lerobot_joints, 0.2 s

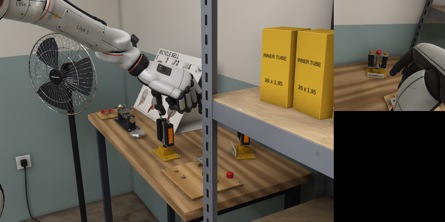R joints -12 9 106 -67 50 105, 717 22 170, 42 13 -90, 43 -90 8, 68, tips 21 6 177, 21 128 178, 9 62 105, -14 57 94, -30 55 84. Torso joints 441. Camera -137 -647 506, 73 62 -30, 64 -77 -4
{"j1.pos": -12.0, "j2.pos": 9.2, "j3.pos": 105.7, "j4.pos": -67.3, "j5.pos": 50.4, "j6.pos": 105.0, "grip.pos": 50, "thumb_x.pos": 21.0, "thumb_y.pos": 5.5, "thumb_z.pos": 176.7, "index_x.pos": 21.3, "index_y.pos": 127.6, "index_z.pos": 178.5, "middle_x.pos": 8.6, "middle_y.pos": 62.0, "middle_z.pos": 105.3, "ring_x.pos": -14.1, "ring_y.pos": 57.3, "ring_z.pos": 93.9, "little_x.pos": -30.2, "little_y.pos": 55.4, "little_z.pos": 84.3, "t1.pos": 440.9}

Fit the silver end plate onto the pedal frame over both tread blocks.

{"j1.pos": -12.3, "j2.pos": 10.9, "j3.pos": 106.8, "j4.pos": -73.4, "j5.pos": 55.2, "j6.pos": 115.4, "grip.pos": 50, "thumb_x.pos": 21.3, "thumb_y.pos": 5.1, "thumb_z.pos": 177.1, "index_x.pos": 21.4, "index_y.pos": 127.5, "index_z.pos": 178.5, "middle_x.pos": 8.4, "middle_y.pos": 61.3, "middle_z.pos": 104.7, "ring_x.pos": -14.2, "ring_y.pos": 57.4, "ring_z.pos": 93.9, "little_x.pos": -29.8, "little_y.pos": 55.3, "little_z.pos": 84.3, "t1.pos": 440.9}
